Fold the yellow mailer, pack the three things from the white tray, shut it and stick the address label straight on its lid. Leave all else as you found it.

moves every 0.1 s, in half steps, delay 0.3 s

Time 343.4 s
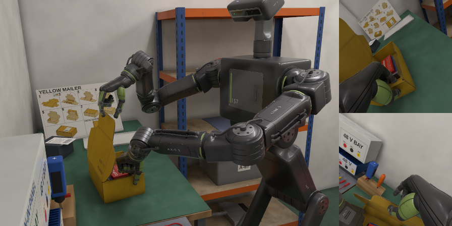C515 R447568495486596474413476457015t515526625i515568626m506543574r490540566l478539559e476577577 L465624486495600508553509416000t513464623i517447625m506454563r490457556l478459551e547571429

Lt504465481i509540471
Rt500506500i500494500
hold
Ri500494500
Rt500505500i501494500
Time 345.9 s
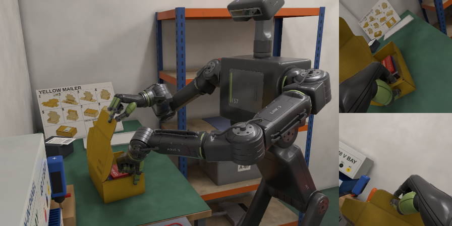C515 R448573496441564451442424471000t515542623i516553626m506544565r490541557l479540552e493594596 L465624486495600508553509416000t514464623i517447625m506454563r490457556l478459551e547571430

R497510495
Rr500502499 Lt506464481i509540472
hold
R495508495500500502500
R487516493493500513500
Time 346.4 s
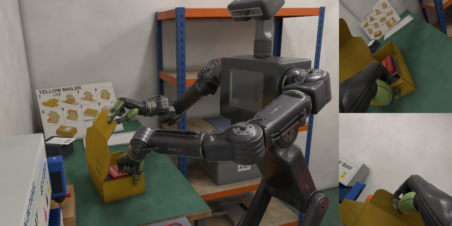C515 R448574495433552447453415476000t515543623i516554626m506545563r490542556l478541551e498599598 L465624486495600508553509416000t514464623i517447625m506454563r490457556l478459551e547571430

R480526489487498522500t505536478i510455470
R476536487489498524500
R474540486491500521500
R476542487493502513500t506534479i511453468e537538471
R480542487496502507500
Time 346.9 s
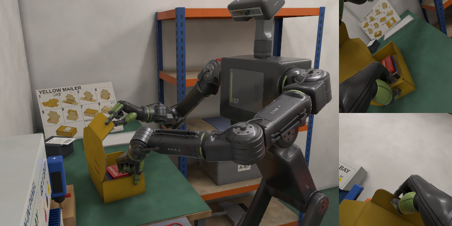C515 R446576494428540443463409481000t515544623i516555626m506545563r490543556l478541551e503603598 L465624486495600508553509416000t514464623i517447625m506454563r490457556l478459551e546571430

R482542490499500504500
R486540491t504527486i508463480
R491532494501500496500t501510496i502486495
R497524497501500494500t500501499i500501500
R498522498t501499499i500504500
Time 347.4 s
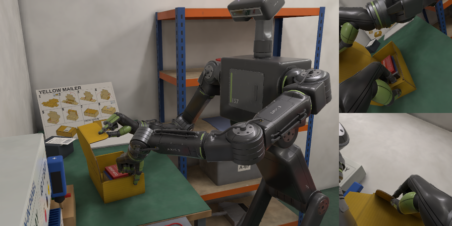C515 R440585491424529442474404486000t515543623i516555626m506545563r490543556l478541551e512612592 L465624486495600508553509416000t514464623i517447625m506454563r490457556l478459551e546571430

R500520498503502495500t501502499i500499500 Lt507464481
R500518500504502493500t500500499i500499499
R498518500504500493500t500494500i500502498m500500501r500499501l500500501
R498518500504500493500t500486501i500505497m500499505r500498503l500500503
R498520500504502491500t500491501i500500496m500499504r500497504l500499503
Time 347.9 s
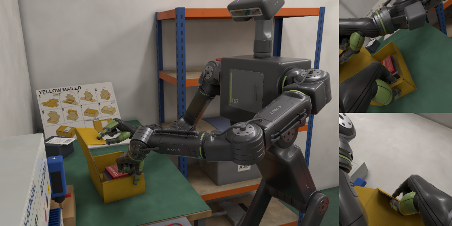C515 R440590491425532442472405485000t515541623i515562628m506545563r490543556l478541551e515614590 L465624486495600508553509416000t514464623i517447625m506454563r490457556l478459551e547571430

R498518500504502491500t500490501i500505495m500498505r500498506l501498506
R498518500504500493500m500500506r500500504
R498514500501500494500r500500503l500500503
Ri501497499m500501505r500500502l500500502
Ri501494501r500500502
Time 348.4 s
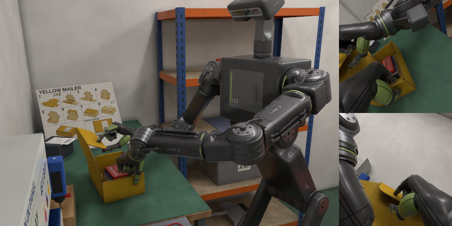C515 R440594491427538443466408481014t515528624i515572623m507543569r490540562l479539557e514613592 L465624486495600508553509416000t514464623i517447625m506454563r490457556l478459551e547571430

Ri501493501r500500502
Ri500491501r500500502l501500501
Ri500491500
R498502500i500490500
Ri501491500
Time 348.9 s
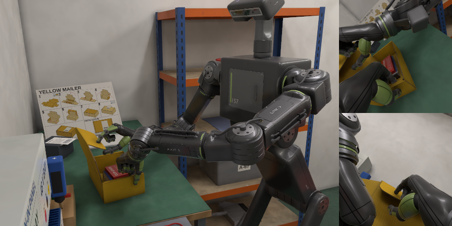C515 R440595491428539443465408481017t515526624i515573624m507544574r490540565l478539559e514613592 L465624486495600508553509416000t514464623i517447625m506454563r490457556l478459551e547571430

Ri501491500
Ri501491499
Ri501492499
hold
hold
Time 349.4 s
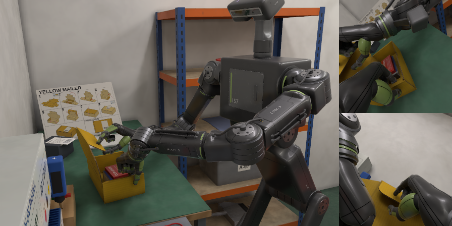C515 R440595491428539443465408481015t515526624i515568626m507544574r490540566l479540559e514613592 L465624486495600508553509416000t514464623i517447625m506454563r490457556l478459551e547571430

Ri501494498 Lt508464481i509539472
Re523518480
Re547534461
Re553534454
R498502498i500496499e547528455
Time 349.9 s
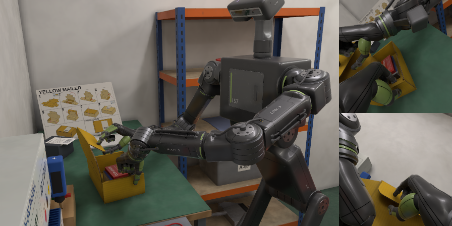C515 R440595491428539443465408481013t515526624i515566626m507544574r490540566l479540559e514613592 L465624486495600508553509416000t515464623i517447625m506454563r490457556l478459551e547571430

Ri500497499e540522458
Re535518461
Ri500498499e530514466
Ri500498500
Ri500499500
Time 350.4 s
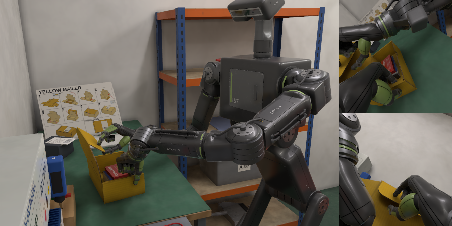C515 R440595491428539443465408481013t515526624i515565625m507544574r490540566l479540559e526620582 L465624486495600508553509415000t515464623i517447625m506454563r490457556l478459551e546571430

hold
hold
R516484510501502496500i500499500
R535470518502502492500
R543464520502502490500
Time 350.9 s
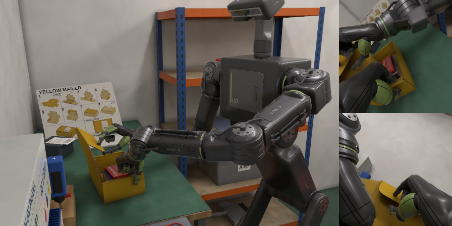C515 R440595491428539443465408481013t515526624i515566625m507544574r490540566l479540559e530622578 L465624486495600508553509415000t515464623i517447625m506454563r490457556l478459551e546571430

R545462520502500492500
R550462523504500493500i501500500
R551464528506500489500i500501500
R533466536508504481500
R509468541509508475500i499501500
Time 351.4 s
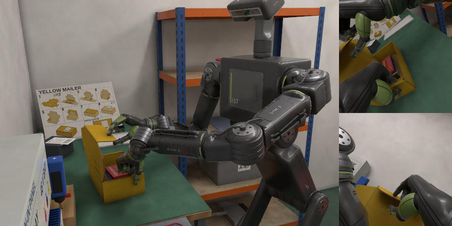C515 R451586497430546445458411480013t515526624i515566625m507544574r490540566l479540559e527619590 L465624486495600508553509415000t515465623i517447625m506454563r490457556l478459551e547571430

R488472545510512472500
R476476546511514470500i500501500
R472476545511514468500
R470476545513514468500
R469478547513514468500
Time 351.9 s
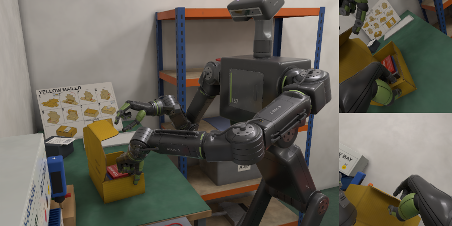C515 R453580507438563454440424477014t515526624i515566625m507544574r490540566l479540559e518613596 L465624486495600508553509415000t515465623i517447625m506454563r490457556l478459551e547571430

R469480547511514468500
R469478547511514468500
R467480548513514468500
R464486552511514468500
R460494553507510467500
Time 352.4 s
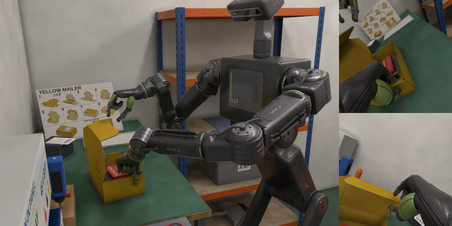C515 R445576521456584469417449479014t515526624i515567625m507544574r490540566l479540559e501603595 L465624486495600508553509415000t515465623i517447625m506454563r490457556l478459551e547571430

R451514557501502467500
R442536559493496468500
R441556557486492472500
R439568552482486480500 Lt509464481
R437572544480484481500
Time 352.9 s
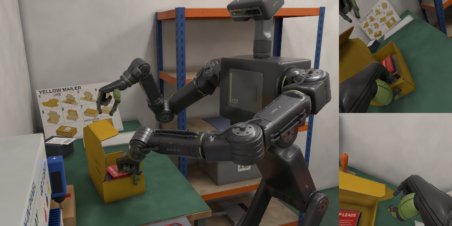C515 R433577536483596476404479483014t515526624i515567625m507544574r490540566l479540559e491593594 L465624486495600508553509415000t515465623i517447625m506454563r490457556l478459551e547571430

R432570532482486480500
R425558504491486477500
R424542475501488476500
R451520473505492485500
L506508499
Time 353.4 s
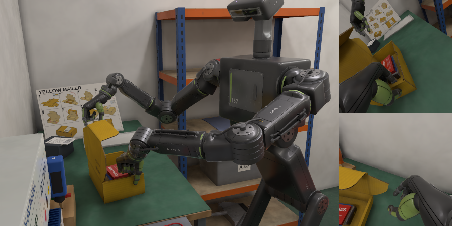C515 R413597546513591460405500470014t515526624i515567625m507544574r490540566l479540559e491593596 L465624486495600507553509415000t515465623i517447625m506454563r490457556l478459551e547571430

R502496498
hold
R503498497
R511498480 L506510499
R523498462500500502500 L506514499
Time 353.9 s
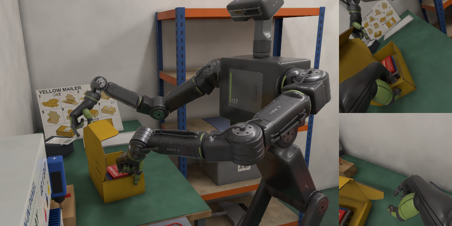C515 R407600543520590462406507466014t515526624i515567625m507544574r490540566l479540559e485588590 L465624486495600508553509415000t515465623i517447625m506454563r490457556l478459551e547571429

R531500460499502504500
R534500466499502506500
R539502488499502506500
R545504512499502506500
R547506520498504508500
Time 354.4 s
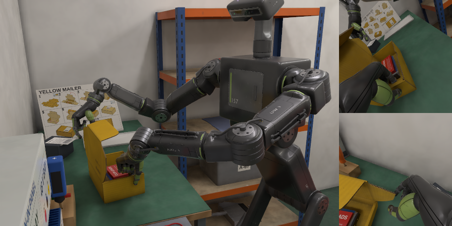C515 R413600535517591462406504467014t515526624i515567625m507544574r490540566l479540559e488592589 L465624486495600508553510415000t515465623i517447625m506454563r490457556l478459551e547571430

R548508515496504509500
R550510507496504509500 L506514499
R552510497496504509500i500497500
R550506484498504510500
R545502471499502506500i500494499
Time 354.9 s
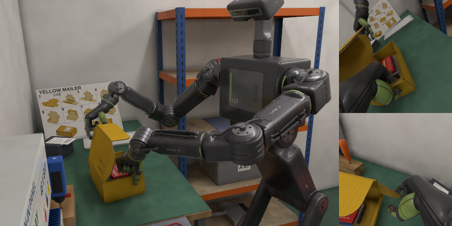C515 R423602539509591459404496471015t515526624i515570626m507544574r490540566l479540559e497599596 L465624486495600508553509415000t515465623i517447625m506454563r490457556l478459551e547571430

R535498461497500503500
R526494457500500502500i501494499
R518490455i501495499e492508470
R514488456
R510492472
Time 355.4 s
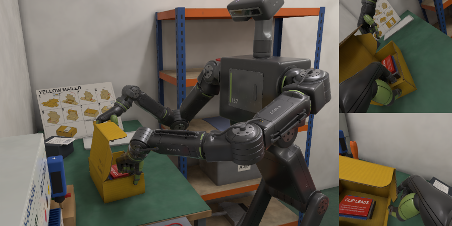C515 R434604533501590457404489474015t515526624i515568625m507544574r490540566l479540559e507606598 L465624486495600508553509415000t515465623i517447625m506454563r490457556l478459551e547571430

R505496489
hold
Ri500499500
Ri500500501
Ri500501501
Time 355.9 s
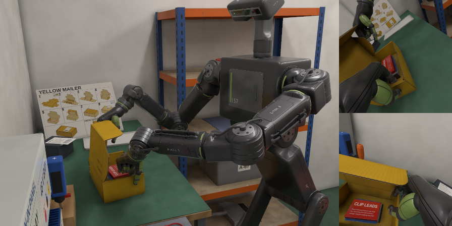C515 R436602526501590457404489474013t515526624i515565625m507544574r490540566l479540559e506607592 L465624486495600508553509415000t515465623i517447625m506454563r490457556l478459551e547571430

hold
Ri500502500
R502498502
R496500526i500502500
R488504555500502500500i500502500 Lt508470486i507532480
R480502565 L506508499t503488496i502514494
R479498559502500500500i500501500 L506500499t500501500i500499500
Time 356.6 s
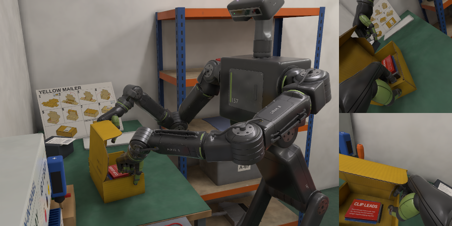C515 R436602526501590457404489474013t515526624i515566625m507544574r490540566l479540559e506607592 L465624486495600508553509415000t515465623i517447625m506454563r490457556l478459551e547571430

R513502534505500505500t501505499i501494499 Lt500502500i500497500
R554510506506500511500t501512497i501487497m500500497r500500498l500500498 Lt501500500i500499500
R569514476507500516500t500504499i500496499m499500500r500500501l500499500 Lt501501500i500498500
R561514456506500518500t501514496i502488496m500500498r500500498l500500498 L504494499t500504500i499494500m500500501r500500501l500500501
R541516441505498515500t499498502i499502502m500500502r500500501l500500501 L502470498500504500500t500505500i499492500m500501505r500501504l500501503
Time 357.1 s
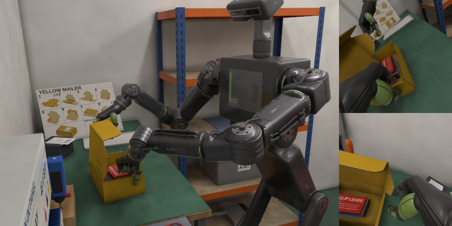C515 R435604540499591459404488475011t515528624i516565625m507544574r490540566l479540559e513607602 L465624486495600507553509415003t515468624i517445625m506454563r490457556l478459551e547571429

R524516436505498513500i499502502l500500501 L501442496500508500500i499491500m500500504r500501503
R516514434505500513500t499496503i499504503 L505440487504498501500t500501501i499495501m500501506r500502506l501502506
R514512434503500513500t500501500i500499500 L514452474506484501500t500500501m500500504r500501504l500500504
R513516431504500511500t502517495i503484494m500500498r500500498l500500498 L520468463508474500500m500500502l500500503e533484454
R509522432506500511500t500505500i500495500m499500500r500500501l501500500 L521480460510468500500t500501500i500499500m500500502r500500502l500500502e539488453
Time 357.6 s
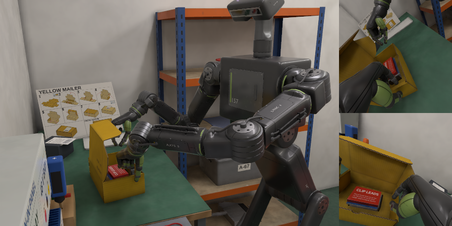C515 R446608529487592464407476473001t515535623i516559625m506544574r490540565l479539559e519613598 L465618485496600508550509414011t515472624i516437625m506455567r490458559l478459553e546568429

R500534445506500510500t500501501i500499501r500500501 L521488462510468500500m500500502r500500502
R492546459505500505500t499499502i499501502m500500501l500500501 L520490463510468500500
R493546478503500503500t500502501i500497501 L520492463510466500500m500500502r500500502l501500501
R499536494t500504500i500496500 L520488463508466500500
R504520501t501509497i502491497r500500499 L517488467510468500500r500500502
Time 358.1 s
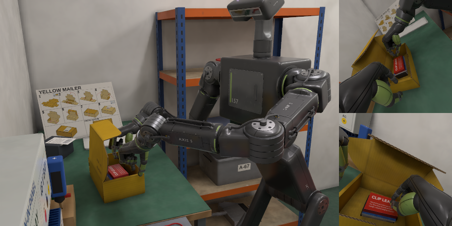C515 R447615511477592468410468472000t515539624i516554625m506544574r490540566l479539559e521618585 L469610476492599514569515429013t515472624i515434626m507456571r490459563l478460558e556565417

R503512503t503522490i505475488m500500497r500500497l501501498 L513488470511468498500t500501500m500501501
Rt505534480i509461476l501500497 L506490471511466496500e522488482
Rt505535478i509460474m500500497r500500497l501501497 L500488473511466496500e517492487
Rt504527484i507467481m500500497r500500497l501500497 L493488476509468496500e510498494
R500506502500500498500t503518490i505475488m500500497r500500497 L490490479510468494500
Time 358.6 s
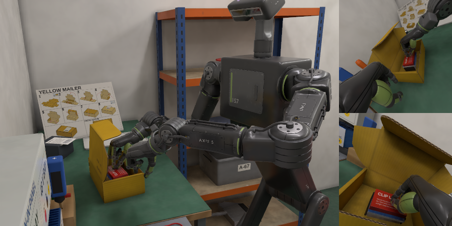C515 R446622508475592469410466471000t515545623i517554626m506544574r490540565l479539559e524619584 L474607467487597520587521456014t515473624i515433626m507456573r490459566l479460559e567564409

Rt503509495i504483493m500500497r500500497l500500498 L485490482512468492500
Rt501500499i502492498m500500497r500500497l500500498 L483490484512468492500
Rt500496500i498497499m500500497l500500498 L481488486512468492500
Ri493502501m500500497r500501498l500501498 L478488487512470492500
Rt502501500i498493497m500500499r499502499l500501500 L474488488512470492500
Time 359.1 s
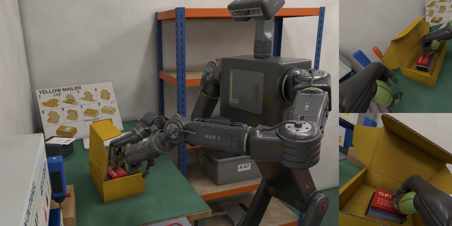C515 R446622508476592469410467471000t515546622i519553626m506544568r490540561l479540555e524619583 L472605460485595526597519488014t515474624i515433626m507457574r490459566l479460559e569563407

Rt506518492i504477488m500500501r499502500 L472488488512468490500
Rt508532482i507463475m500500501 L466488486512468490500
Rt509534479i508462472m500501499r500501499l500501499 L457488489514470493500e464494523
Ri509465475m500501498r500501498l500501498 L449490489514470493500e459490528
Rt511523486i504485489m500500498 L448490487512470492500
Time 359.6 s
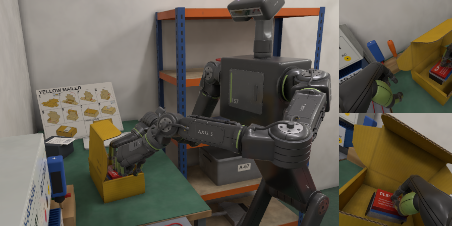C515 R446622508476592469410467471000t511547620i518551625m506544566r490542558l479541553e524619583 L465602457484593533598510519014t515474624i515433626m507457574r490459566l479460559e565564409

Rt510521488i503488492r500501498 L467492491507482495500
Ri503488491l500500499 L490496498
Ri503487489m500499498 L502496500500498502500
Rt509520488m500499499
Rt508517489i503492493m500499499r500501499l500500499
